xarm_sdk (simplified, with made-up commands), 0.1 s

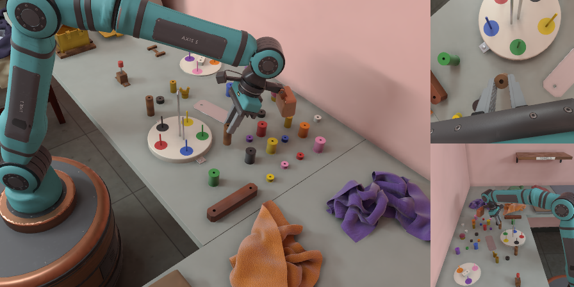R 568 -434 84, -35 13 -93, 36 93 0, 21. Base. Camera 28 -1089 817, 44 58 -69, 82 -58 3
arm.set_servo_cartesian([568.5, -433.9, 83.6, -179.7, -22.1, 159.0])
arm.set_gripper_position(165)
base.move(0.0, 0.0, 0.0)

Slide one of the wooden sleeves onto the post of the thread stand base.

arm.set_servo_cartesian([546.4, -411.6, 139.2, -179.8, -21.9, 147.1])
arm.set_gripper_position(0)
base.move(0.0, -0.1, 0.0)
